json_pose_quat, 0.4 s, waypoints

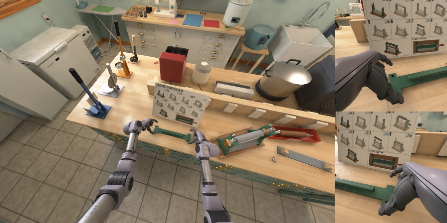R 490 -178 53, 15 54 -83, 94 -33 -4, 60, tips 15 -5 124, 25 97 125, 5 43 74, -11 40 66, -27 38 59. L 567 108 53, -15 -54 -83, -98 19 5, 60, tips 15 5 124, 25 -97 125, 5 -43 74, -11 -40 66, -27 -38 59. Base. Head 0 60. Camera 227 0 902, 50 0 -87, 0 -100 0
{"right": {"position": [0.490, -0.178, 0.053], "rotation": [0.184, -0.783, -0.550, -0.224], "gripper": 0.060, "thumb": [0.015, -0.005, 0.124], "index": [0.025, 0.097, 0.125], "middle": [0.005, 0.043, 0.074], "ring": [-0.011, 0.040, 0.066], "little": [-0.027, 0.038, 0.059]}, "left": {"position": [0.567, 0.108, 0.053], "rotation": [0.240, 0.615, -0.733, 0.166], "gripper": 0.060, "thumb": [0.015, 0.005, 0.124], "index": [0.025, -0.097, 0.125], "middle": [0.005, -0.043, 0.074], "ring": [-0.011, -0.040, 0.066], "little": [-0.027, -0.038, 0.059]}, "base": [0.000, 0.000, 0.000], "head": [0.000, 1.048]}

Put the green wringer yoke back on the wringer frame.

{"right": {"position": [0.491, -0.180, 0.013], "rotation": [0.187, -0.784, -0.548, -0.226]}, "left": {"position": [0.566, 0.105, 0.013], "rotation": [0.242, 0.613, -0.733, 0.168], "thumb": [0.016, 0.005, 0.124], "index": [0.025, -0.098, 0.125], "middle": [0.005, -0.043, 0.075]}}
